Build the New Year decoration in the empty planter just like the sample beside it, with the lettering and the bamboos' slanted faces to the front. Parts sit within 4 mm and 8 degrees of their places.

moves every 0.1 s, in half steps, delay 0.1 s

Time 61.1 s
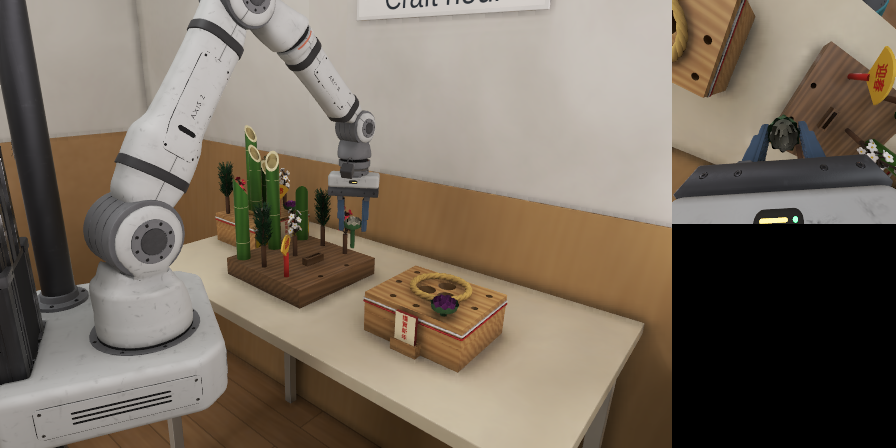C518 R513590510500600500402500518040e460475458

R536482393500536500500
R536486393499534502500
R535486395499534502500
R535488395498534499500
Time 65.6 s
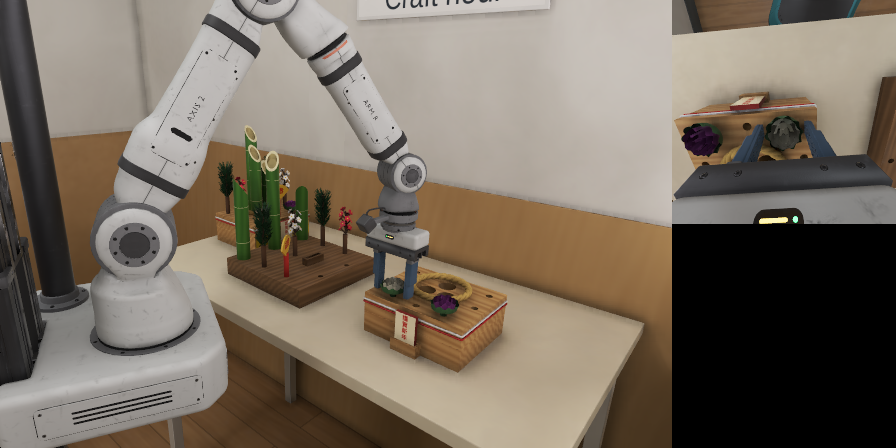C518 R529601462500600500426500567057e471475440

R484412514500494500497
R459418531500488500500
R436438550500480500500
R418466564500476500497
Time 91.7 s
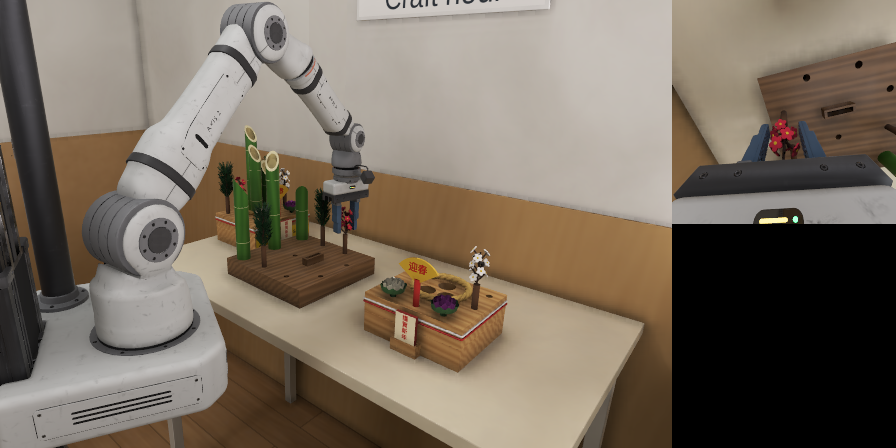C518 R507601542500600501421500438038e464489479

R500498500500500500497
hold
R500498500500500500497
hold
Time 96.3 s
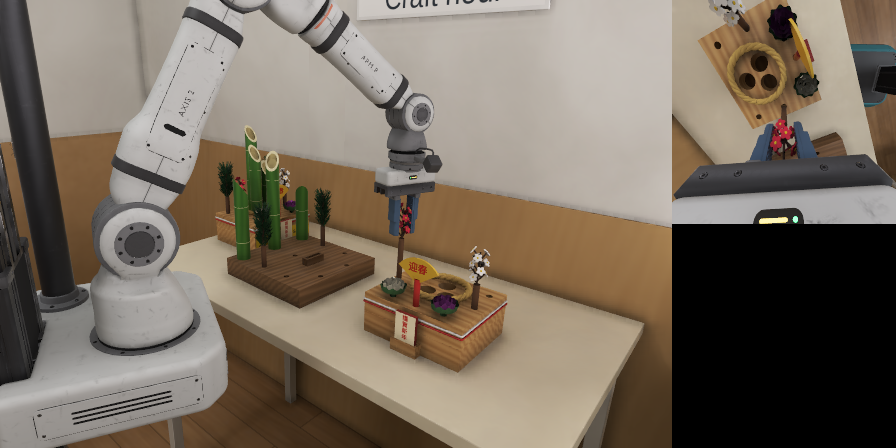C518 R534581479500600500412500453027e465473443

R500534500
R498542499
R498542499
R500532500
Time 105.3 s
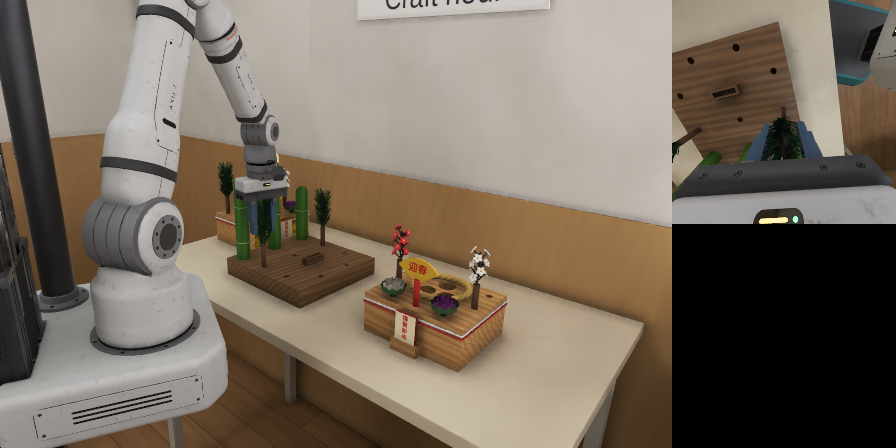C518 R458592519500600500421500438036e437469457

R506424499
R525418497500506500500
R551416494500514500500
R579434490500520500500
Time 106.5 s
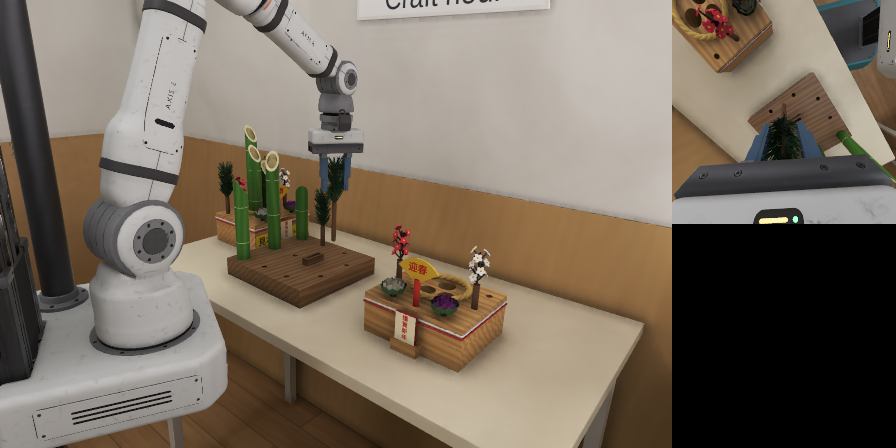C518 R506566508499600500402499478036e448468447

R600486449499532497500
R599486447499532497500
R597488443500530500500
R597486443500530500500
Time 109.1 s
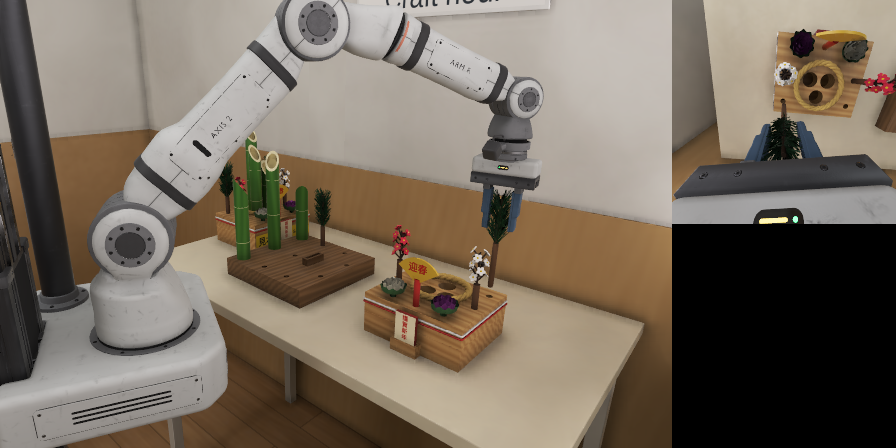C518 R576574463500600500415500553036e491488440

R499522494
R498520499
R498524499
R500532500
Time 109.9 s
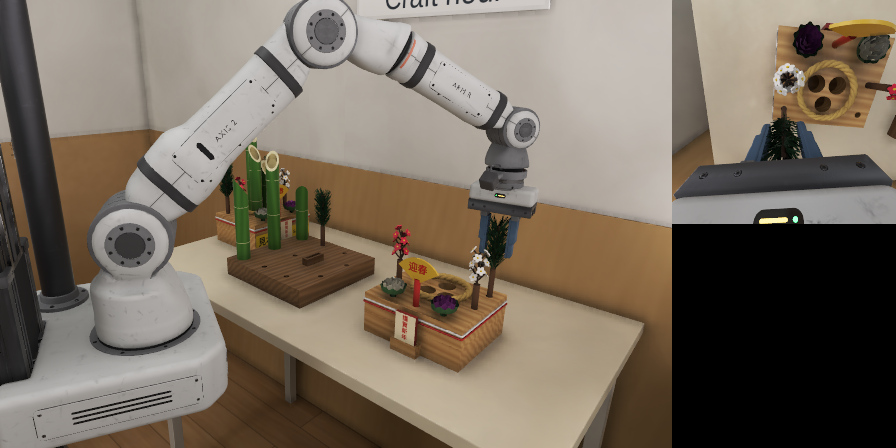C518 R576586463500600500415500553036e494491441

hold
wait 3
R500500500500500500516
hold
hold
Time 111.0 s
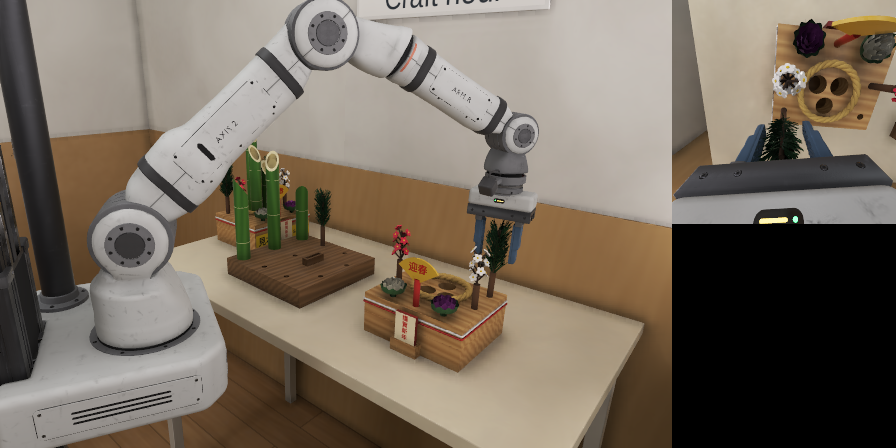C518 R576587463500600500415500553052e494492441

hold
R500478500
R500456500
R500430500
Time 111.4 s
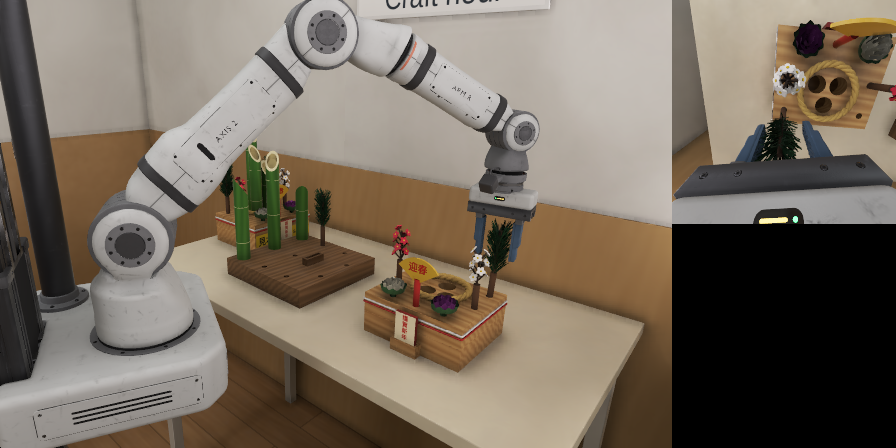C518 R576583463500600500415500553052e493490441

R499416502
R497406508
R488408519
R472426549
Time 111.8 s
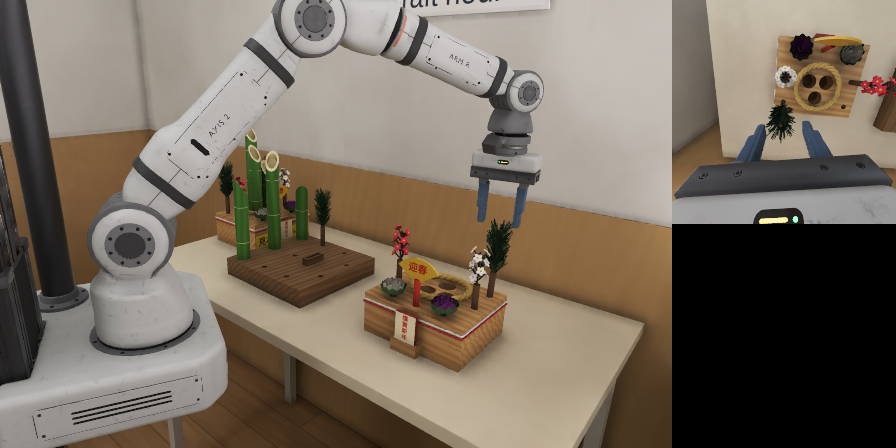C518 R575565464500600500415500553052e488486440

R455446576
R446470594
R442486596
R441500598
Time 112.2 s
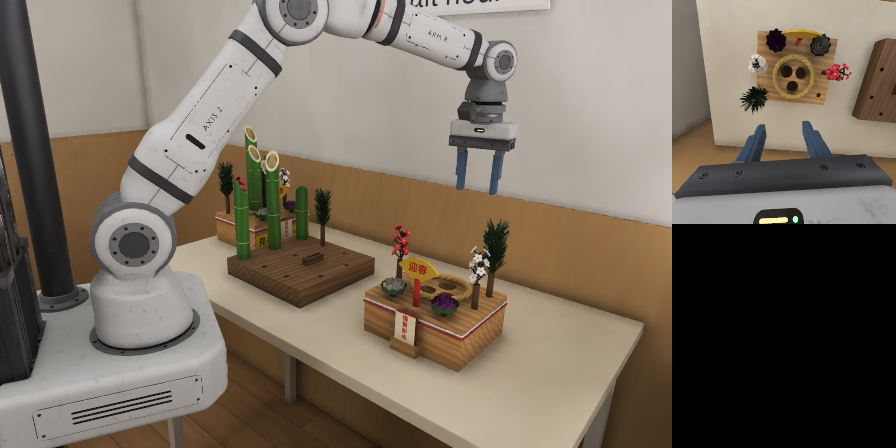C518 R565557481500600500415500553052e481483446

R441504598
R440508597
R436508595
R433508592
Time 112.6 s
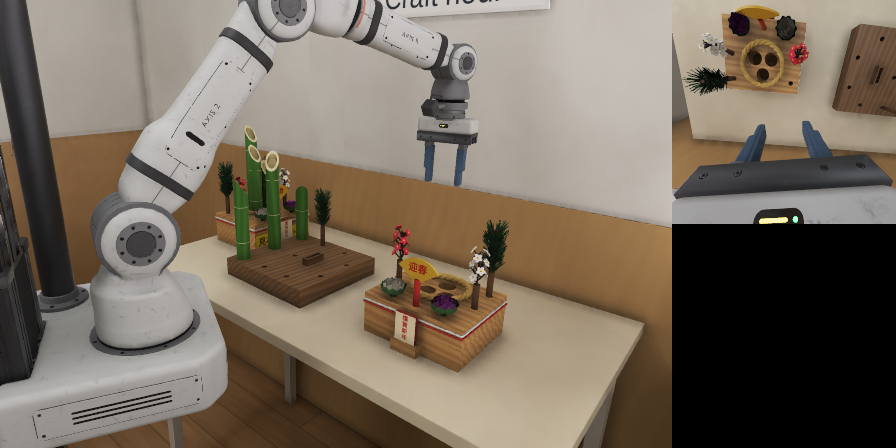C518 R553559501500600500415500553052e476481454

R429508590
R426510588
R423508586
R420508582
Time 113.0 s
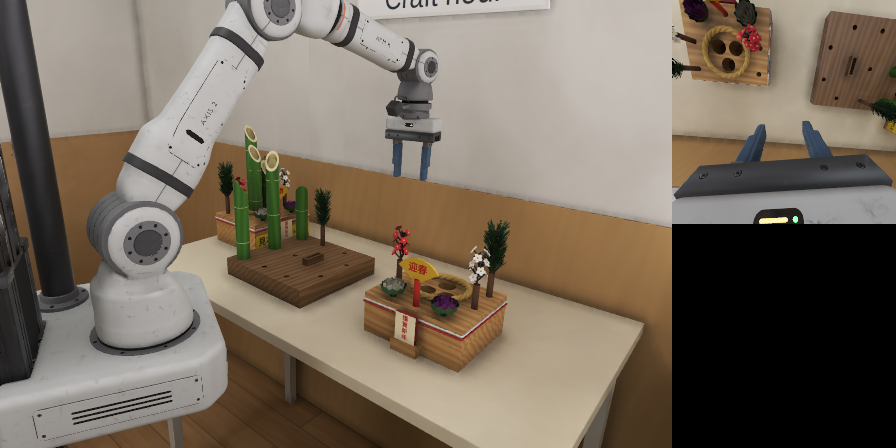C518 R538561519500600500415500553052e470481461

R418508578
R416510575
R412508573
R409510570500500500500
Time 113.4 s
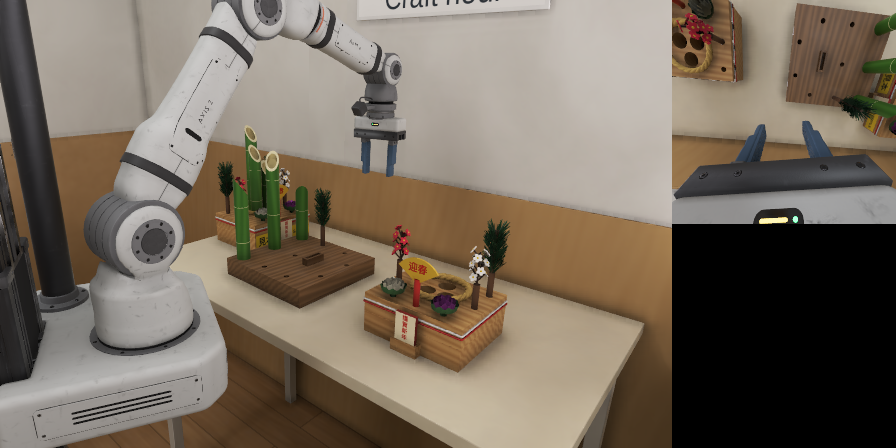C518 R521562535500600500415500553052e463480467

R408510568
R408516568
R411520567
R419532562
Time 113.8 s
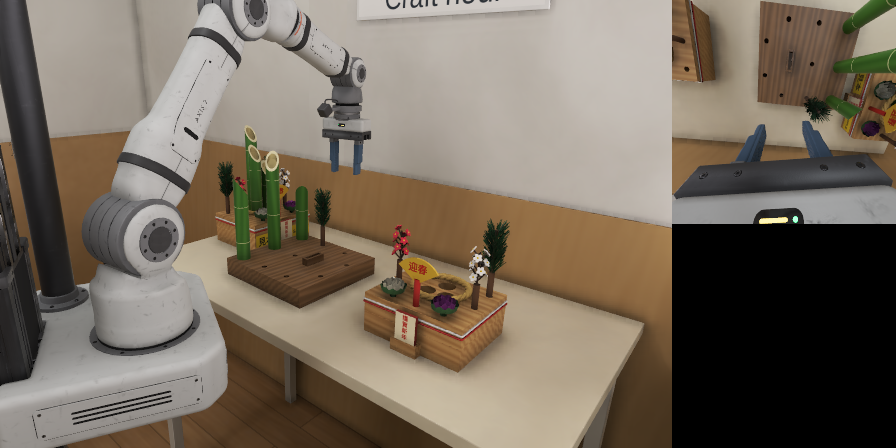C518 R502566549500600500415500553052e456481473

R429542553
R457548532
R483544513
R497526501
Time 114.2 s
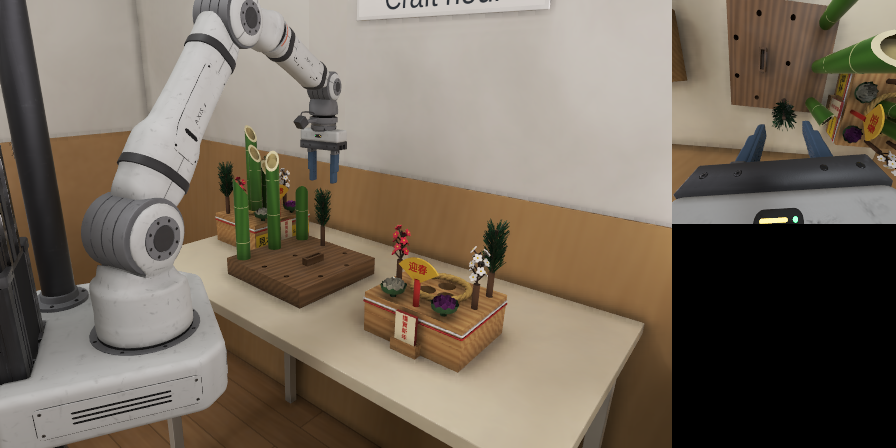C518 R492574556500600500415500553052e454484479

hold
hold
hold
hold
R500514500
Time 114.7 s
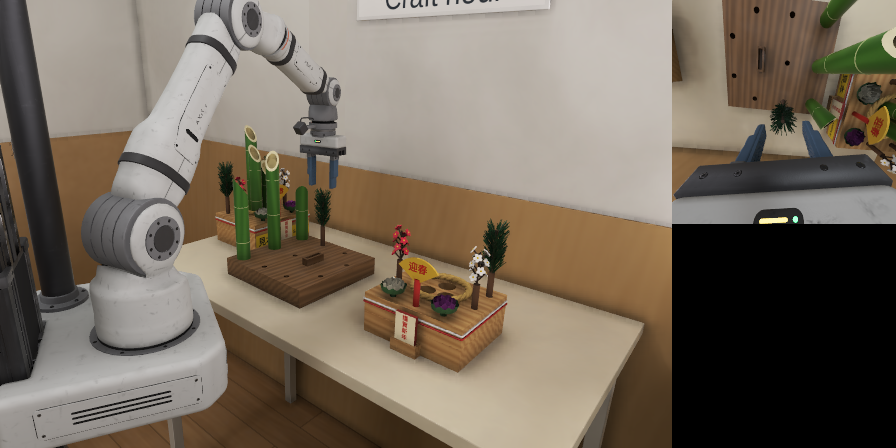C518 R492576556500600500415500553052e454484479

R498530499
R497552498
R498562499
R499566497
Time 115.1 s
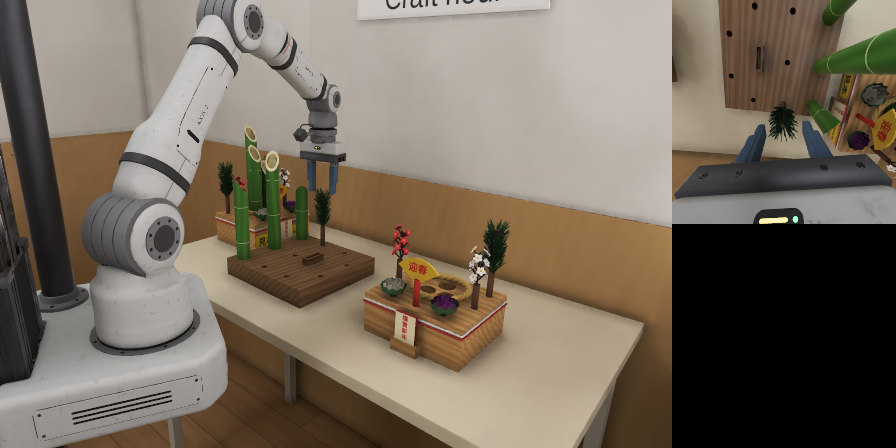C518 R492583556500600500415500553052e455486481

R501562498
R498548499
R500534500
R500518500
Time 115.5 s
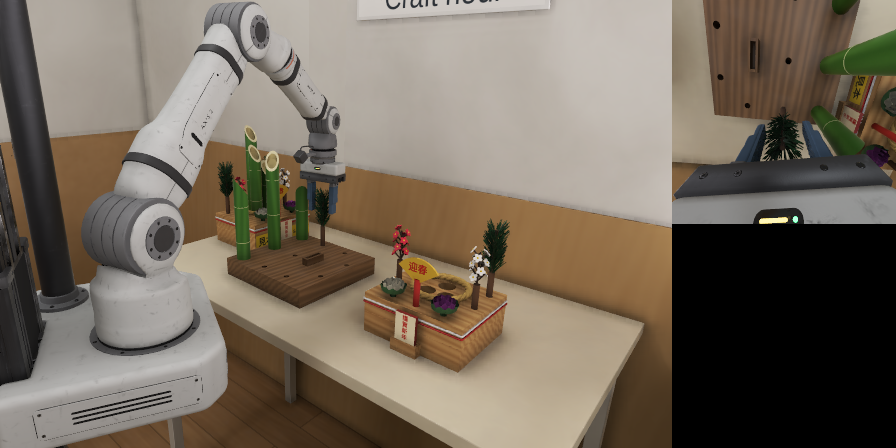C518 R492594556500600500415500553052e456490484

hold
hold
R498500499500500500497
hold
hold
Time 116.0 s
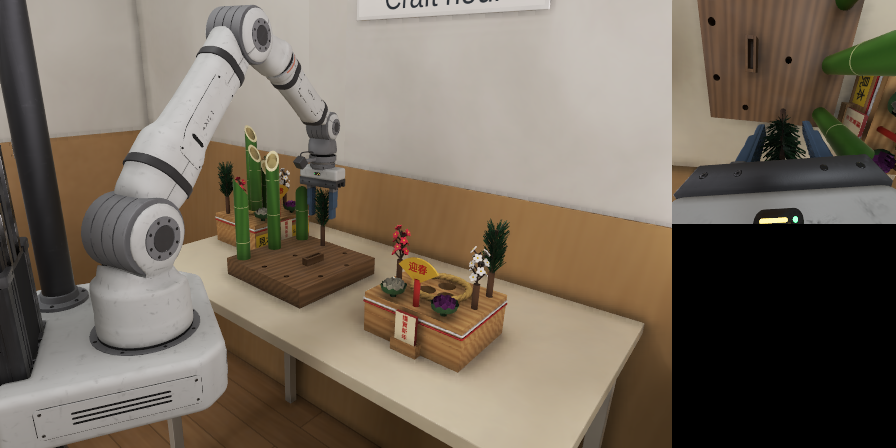C518 R492596556500600500415500553051e457490485

R500498500500500500497
hold
R500498500500500500497
R500500500
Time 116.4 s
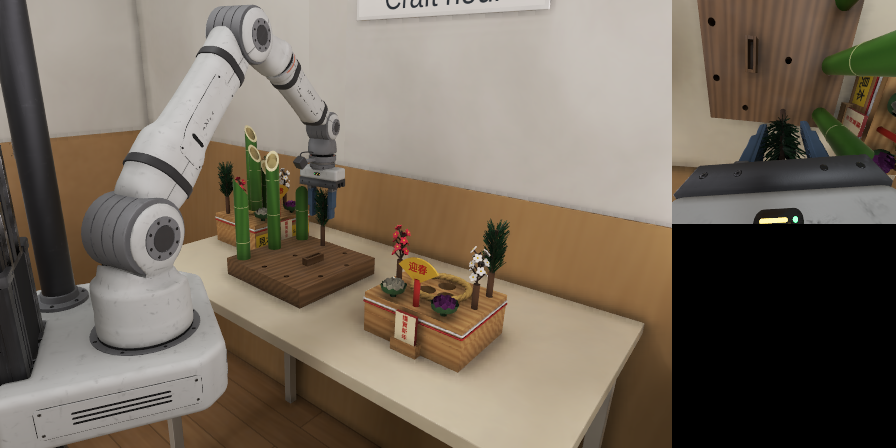C518 R492596556500600500415500553043e457490485

R500500500500500500497
hold
R499500502500500500497
hold
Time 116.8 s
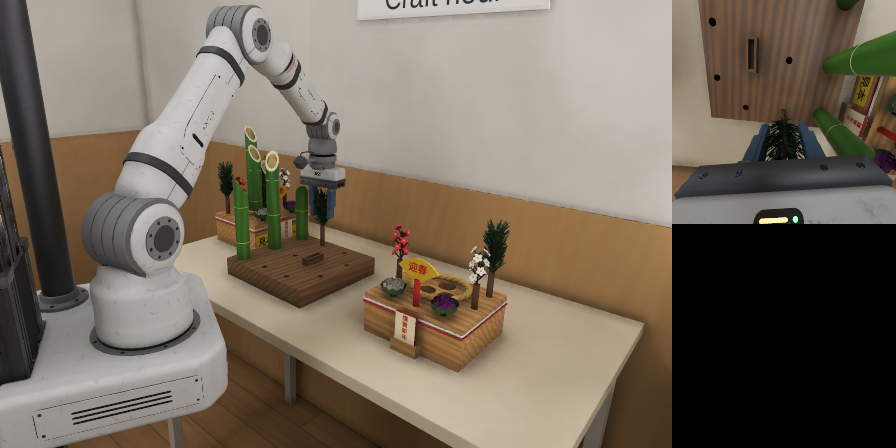C518 R492596556500600500415500553039e457490485

hold
R498500499502500501497
hold
hold
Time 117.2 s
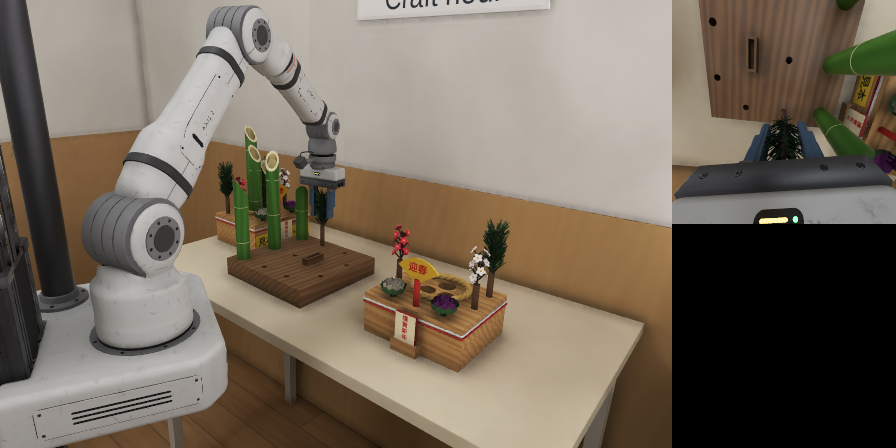C518 R492596556500600500415500553036e457490485

R499500502500500500497
hold
hold
hold
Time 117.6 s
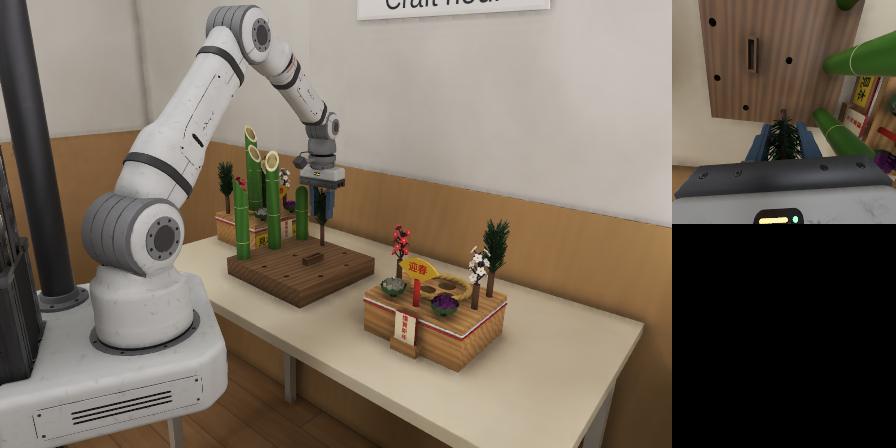C518 R492596556500600499415501553035e456490485

R500480500
R500458500
R500436500
R504428498
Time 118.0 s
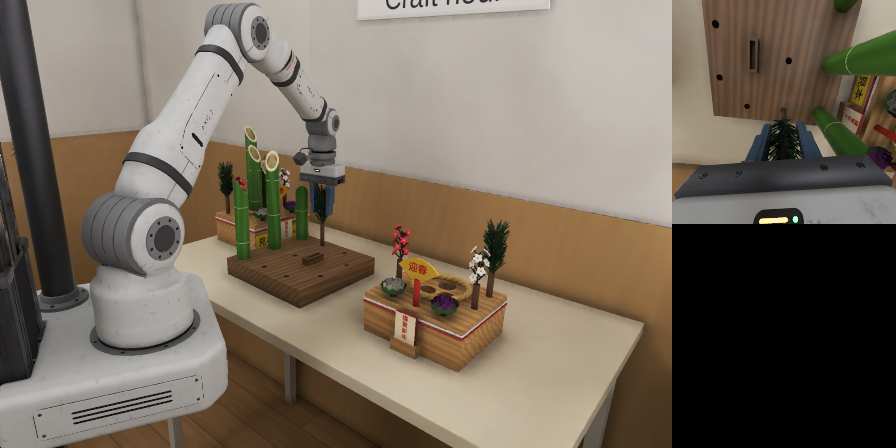C518 R492591556500600500415500553035e455488482

R516420486500504500500
R530418467500508500500
R547432444500514500500
R559452428500516500500
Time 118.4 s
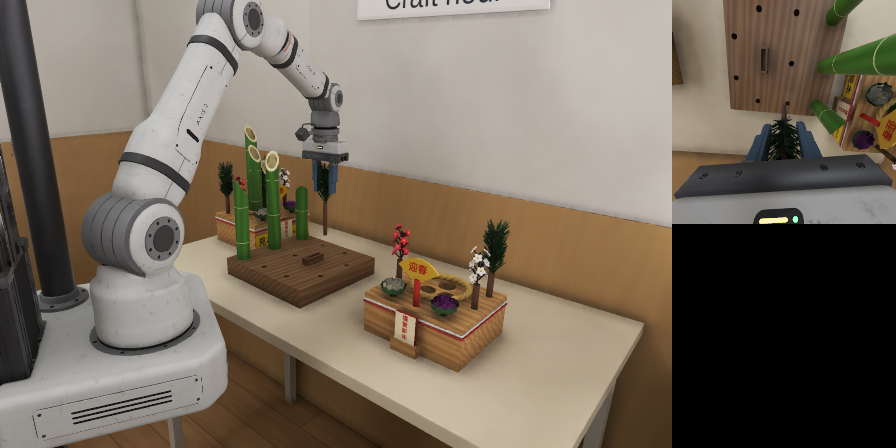C518 R496575551500600500417500556035e455482474

R567472419500518500500
R571482417500520500500
R571488417500520500500
R571490417500520500500
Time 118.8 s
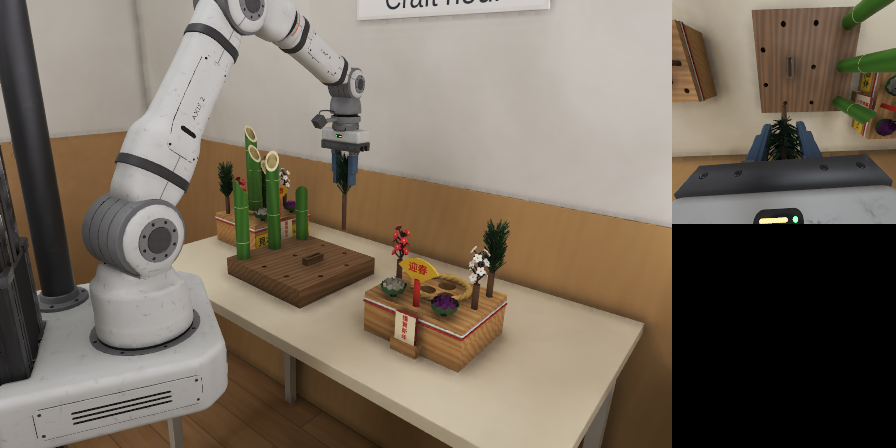C518 R510569535500600500425500566035e458477465

R571490417500518500500
R571488417498518499500
R571488417498520499500
R572488415498520499500
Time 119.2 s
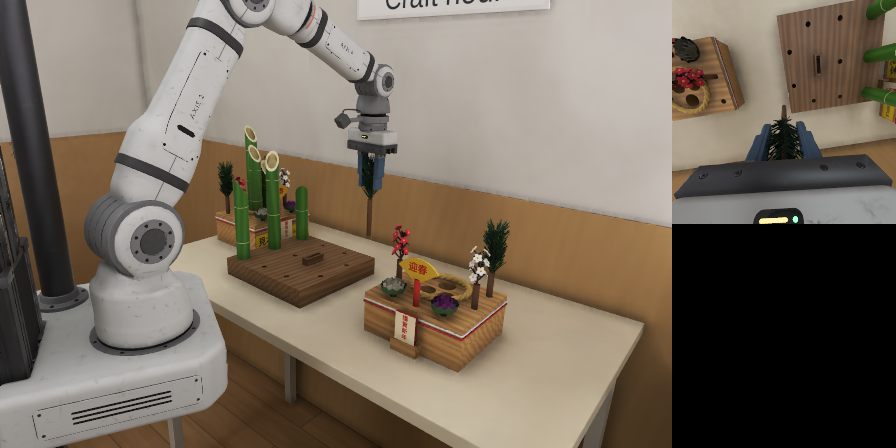C518 R524567518500600500435500576035e462476457

R572490415500520500500
R571492417500520500500
R569498420500518500500
R564504424498518499500
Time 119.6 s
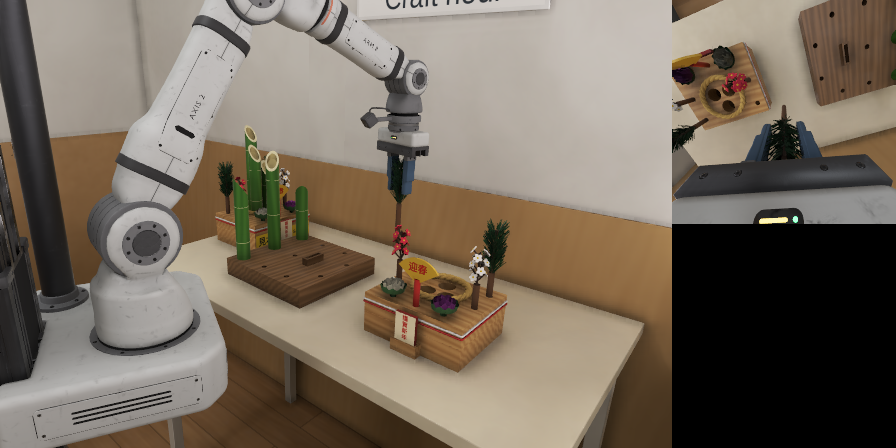C518 R539565501500600501446499584035e468476451

R546516446498512499500
R525526468498508499500
R509528489
R502520497
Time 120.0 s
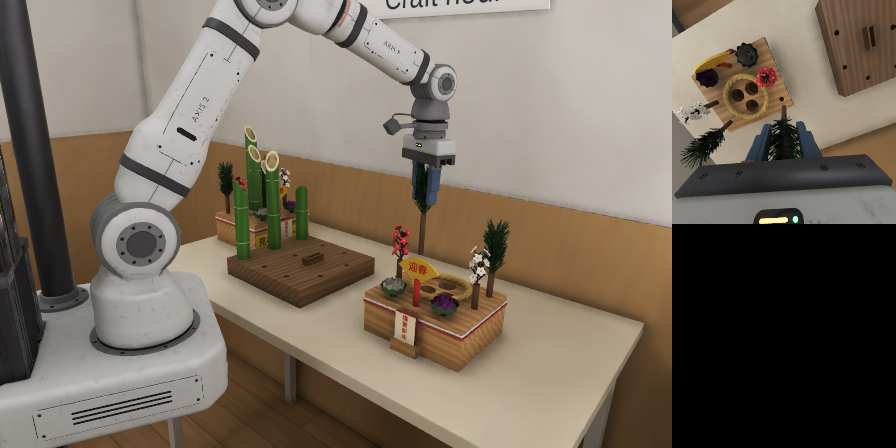C518 R547569491500600500453500588035e472478449

R500510500
hold
hold
hold
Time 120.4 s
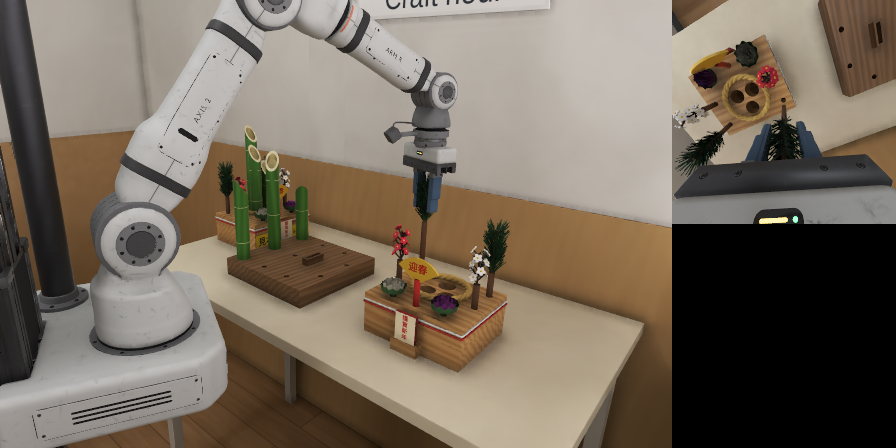C518 R547571491500600500453500588035e472478449

hold
R493510496501500503500
R488522493
R488526493501500503500
R493522496
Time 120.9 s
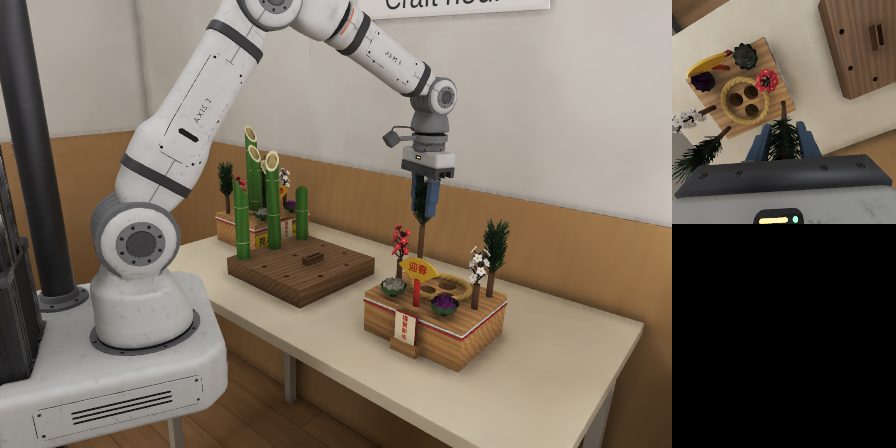C518 R546575490499600500453499588035e473478449

R497522498499500502500
R499524497
R500534500
R500542500
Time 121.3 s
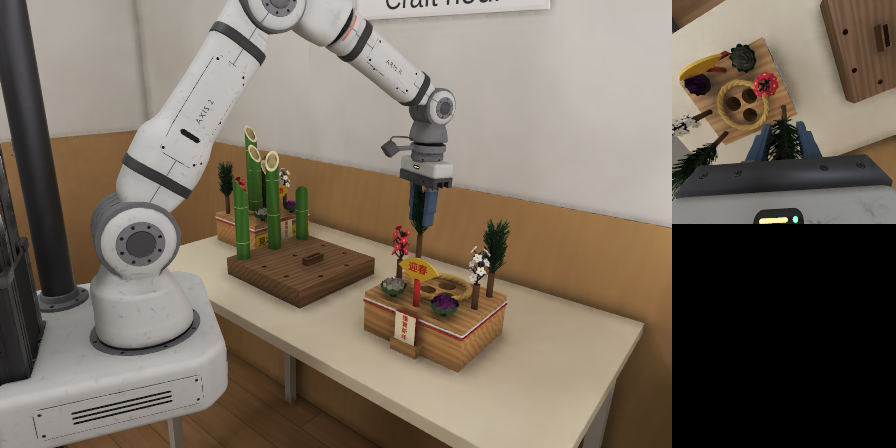C518 R545580490498600500453499588035e474479450

R500542500
R498532499
R498518499
hold
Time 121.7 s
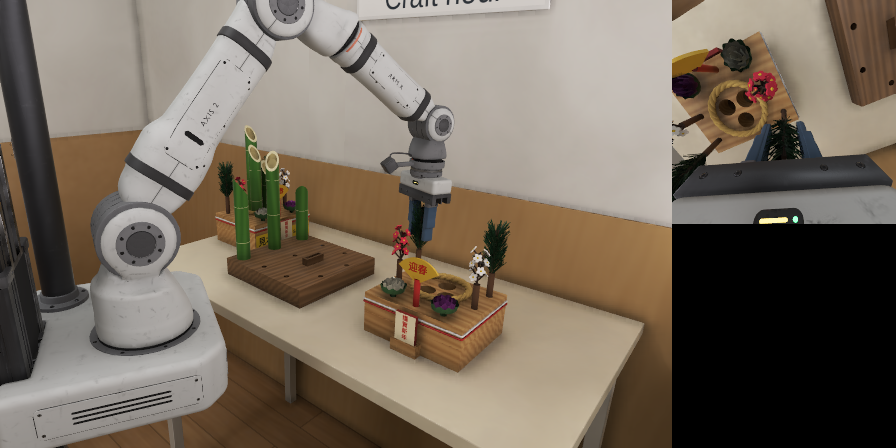C518 R545587490498600500453499588035e477481451

hold
hold
hold
hold
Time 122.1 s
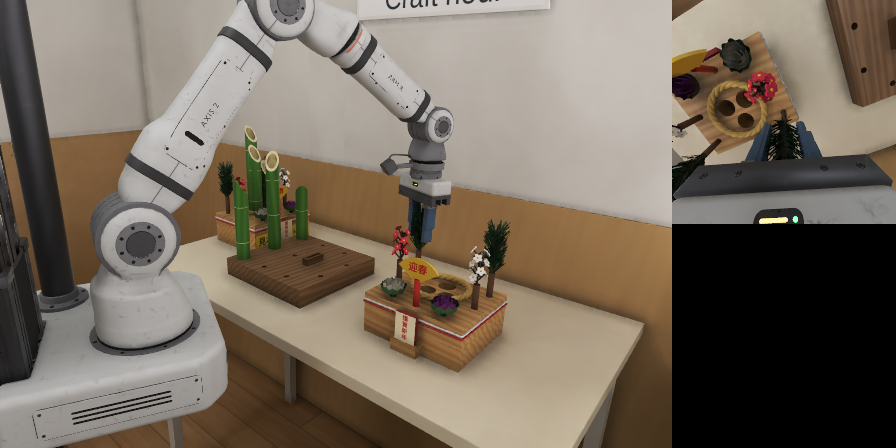C518 R545587490498600499453499588035e477481451

hold
hold
hold
hold
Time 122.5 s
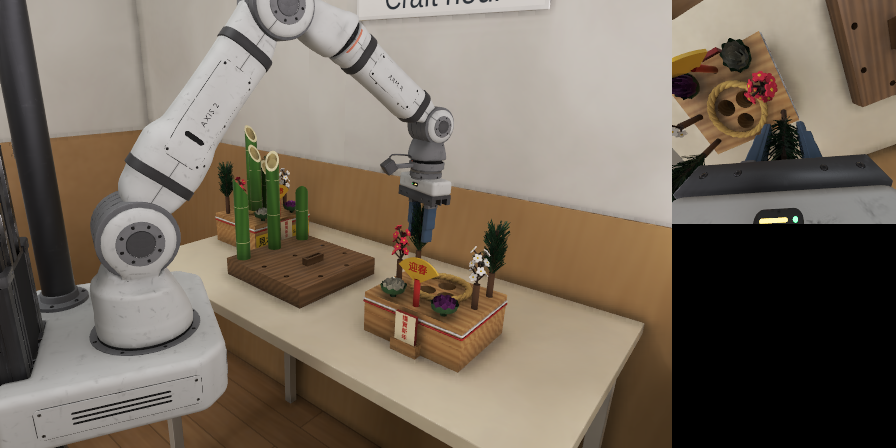C518 R545587490498600500453499588035e477481451

R500500500500500500517
hold
hold
hold
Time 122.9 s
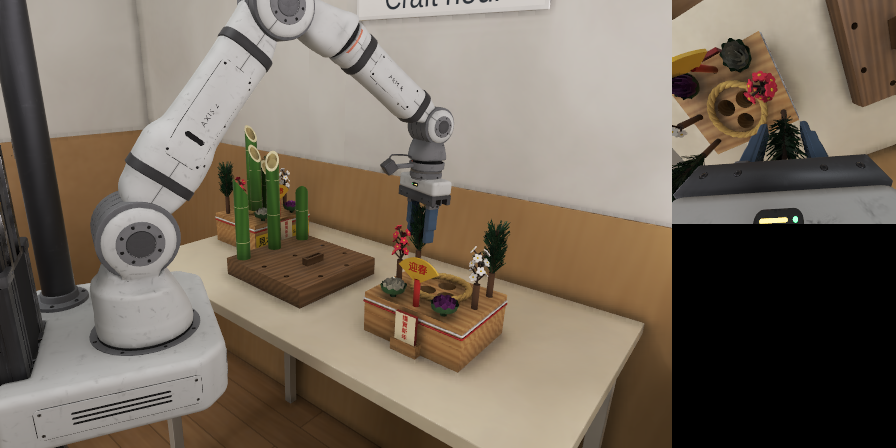C518 R545587490498600499453499588052e477481451

hold
hold
hold
hold
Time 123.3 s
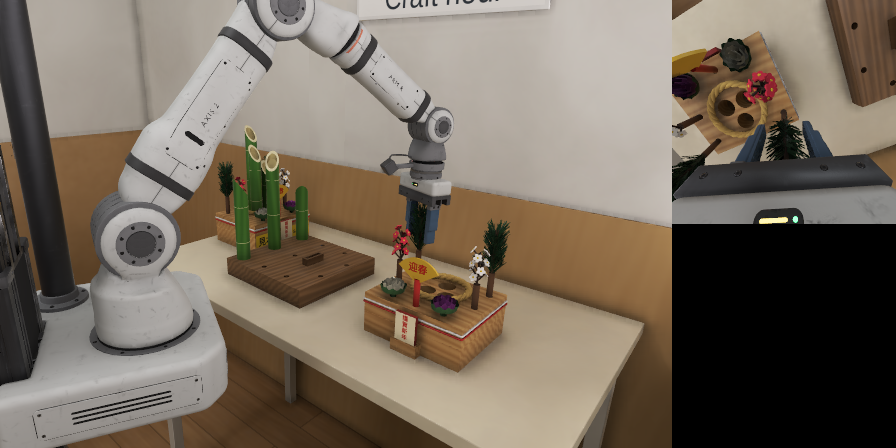C518 R545587490498600499453499588052e477481451

hold
hold
R500478500
R500454500
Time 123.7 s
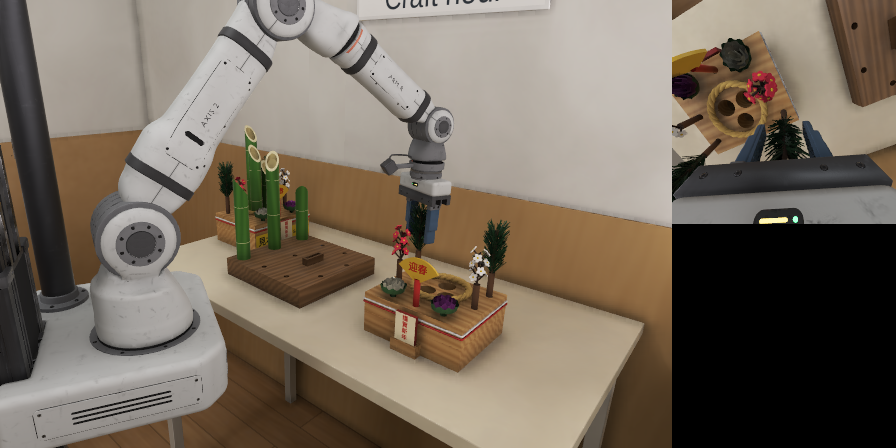C518 R545586490498600499453499588052e476481451

R500428500
R500416500
R494406506500502500500
R482408514500508500500
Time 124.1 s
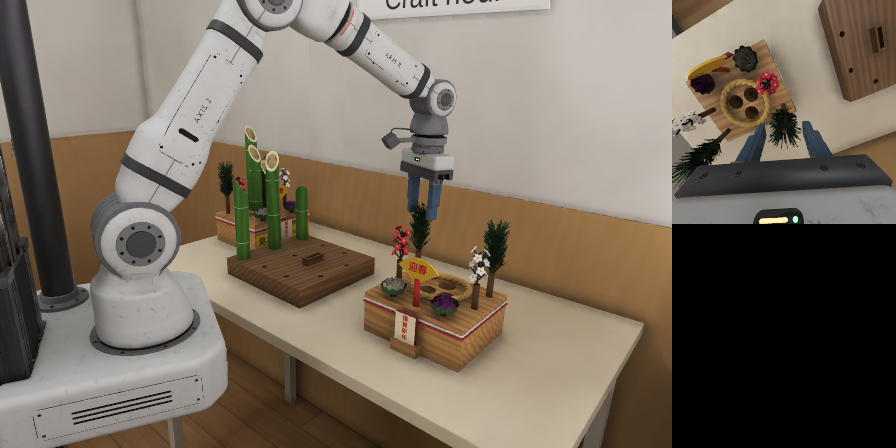C518 R545570490498600500453499588052e471477448

R454426532500518500500
R429450553500528500497
R412476565500536500500
R407494569500538500500
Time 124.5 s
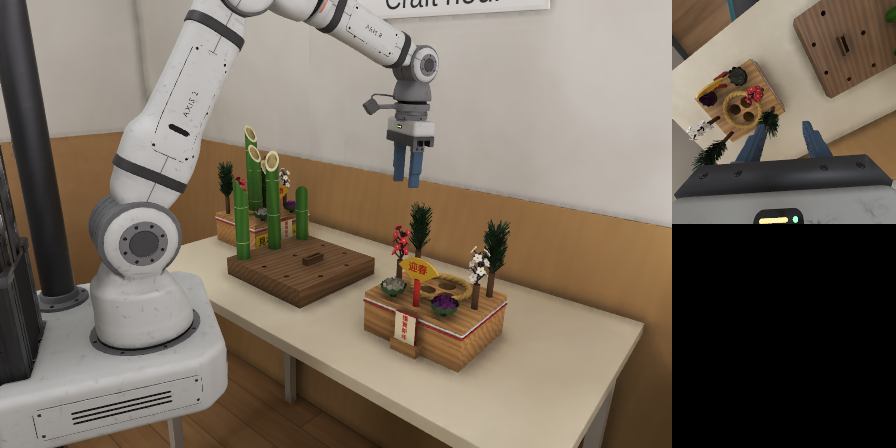C518 R532558500499600500470500595049e461472448

R407508569500538500500
R409512570500538500500
R411514574500540500500
R416514577500540500500
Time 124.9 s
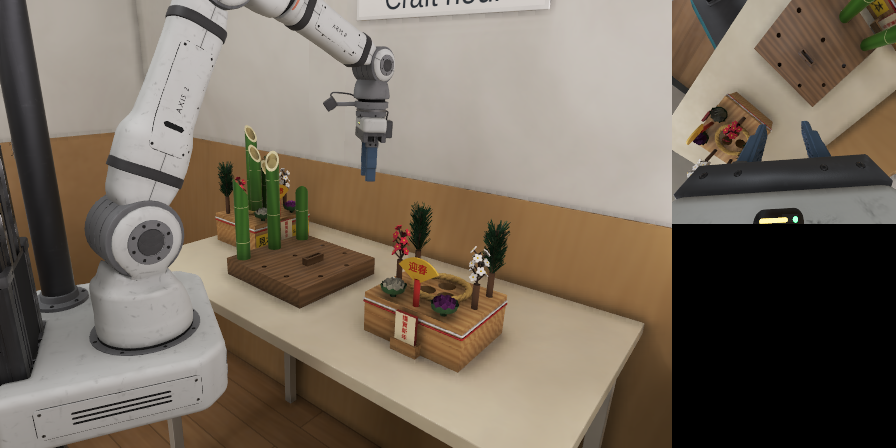C518 R514560514499600500496500600049e454471452

R420516582500540500500
R424516587500540500500
R431514591500540500500
R436514595501538498500
